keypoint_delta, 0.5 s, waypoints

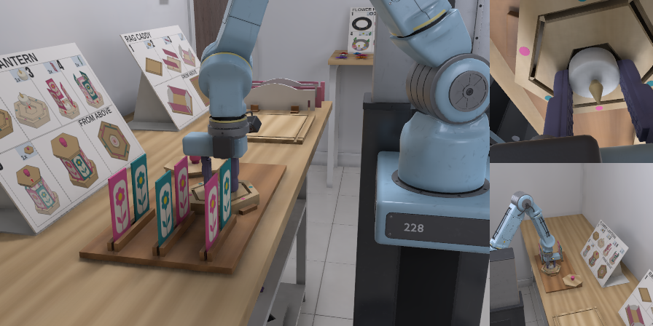R -33 309 807, 0 100 0, -97 0 24, 35. Camera 356, -1 32 95, 100 3 0

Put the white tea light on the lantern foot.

R500505500511499498489499503
